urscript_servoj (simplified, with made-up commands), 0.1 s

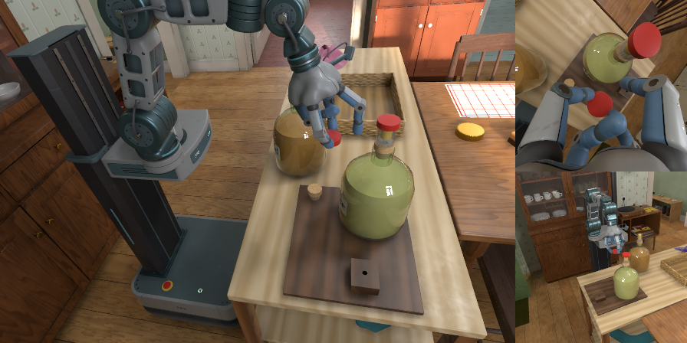R joints 58 -61 7 96 6 59 94, 583 -140 301, 31 -3 -95, -10 -99 0, 40, tips 0 -29 157, 56 0 157, 0 30 158, 24 0 98. Torso joints 571. Base. Camera 590 -712 705, -23 71 -66, 97 21 -12
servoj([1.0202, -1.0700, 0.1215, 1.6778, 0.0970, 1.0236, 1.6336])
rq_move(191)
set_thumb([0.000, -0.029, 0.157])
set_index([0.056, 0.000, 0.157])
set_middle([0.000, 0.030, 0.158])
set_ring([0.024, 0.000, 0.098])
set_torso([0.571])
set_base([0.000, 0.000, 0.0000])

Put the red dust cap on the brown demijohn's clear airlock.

servoj([0.9651, -1.1494, 0.0216, 1.7365, 0.1549, 1.0750, 1.6592])
rq_move(215)
set_thumb([0.000, -0.020, 0.154])
set_middle([0.000, 0.016, 0.152])
set_ring([0.024, 0.000, 0.099])
set_base([0.000, 0.000, 0.0003])
